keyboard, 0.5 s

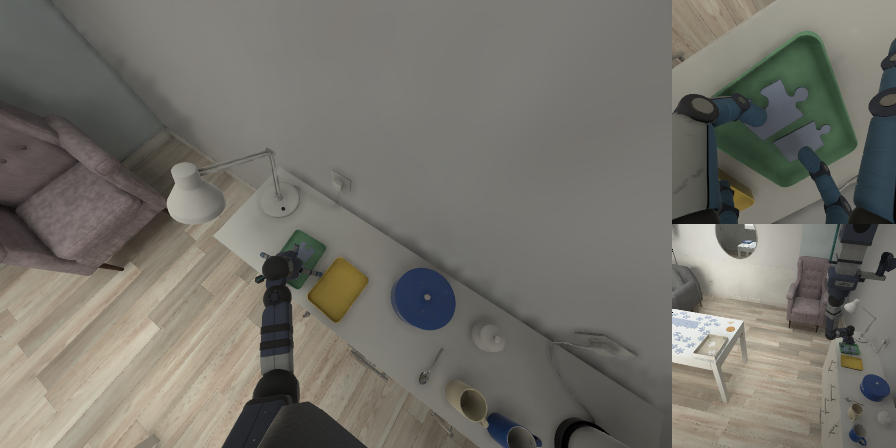R -164 835 162, -3 97 23, 32 -21 92, 50, tips 0 -33 134, 113 0 131, 0 33 134, -110 0 133. Base. Camera 926, 0 93 36, 100 0 0

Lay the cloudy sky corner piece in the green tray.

> r69 s15 i18 j3 z35 thumb 0 -15 9 index 2 0 -2 middle 0 17 10
